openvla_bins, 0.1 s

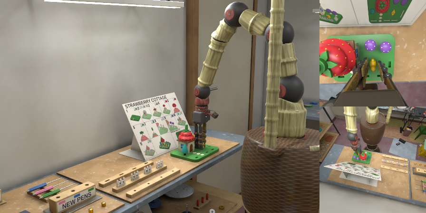R 214 194 1876, 1 98 21, 62 -17 76, 31. Base. Camera 645, -1 -98 -21

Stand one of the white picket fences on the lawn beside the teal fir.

128 123 127 128 128 128 60 128 128 128
